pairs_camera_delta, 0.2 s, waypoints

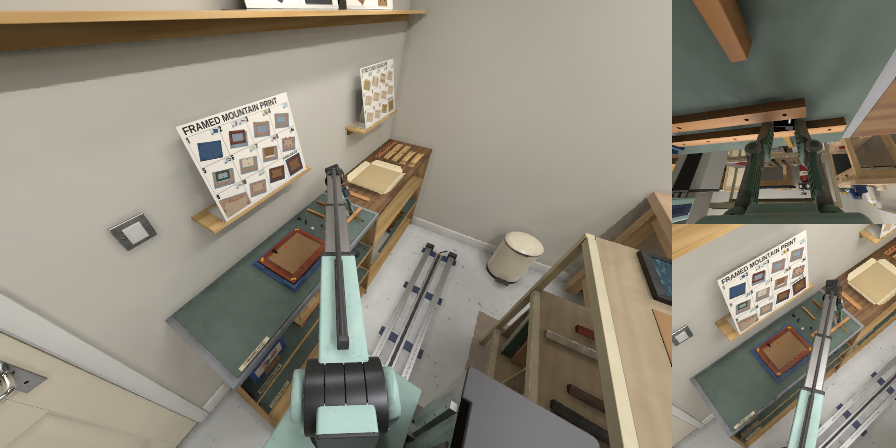R 70 -64 1275, 37 87 33, 68 -49 54, 28. Base. Head -56 42. Camera 841, 0 -74 -67

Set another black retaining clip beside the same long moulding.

position x=+0 y=+0 z=+0 grip=-27 | base forward=+0 left=+0 turn_left=+0.0
